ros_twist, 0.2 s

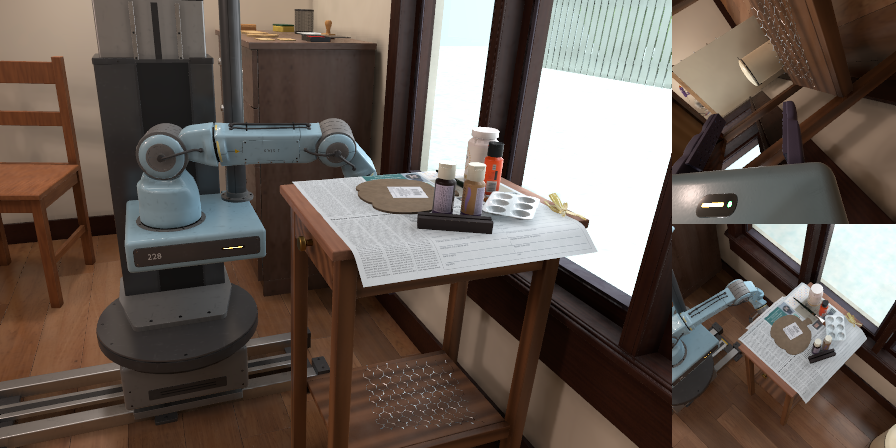R 250 530 145, 87 -17 -47, -41 30 -86, 72. Base. Camera 1359 -32 833, -87 32 -38, 33 94 3

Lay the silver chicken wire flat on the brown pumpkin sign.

twist: {linear: {x: 0.137, y: 0.007, z: -0.190}, angular: {x: -0.67, y: -0.05, z: 0.30}}
gripper: {position: 0.072}
cmd_vel: {linear: {x: 0.000, y: 0.000}, angular: {z: 0.00}}
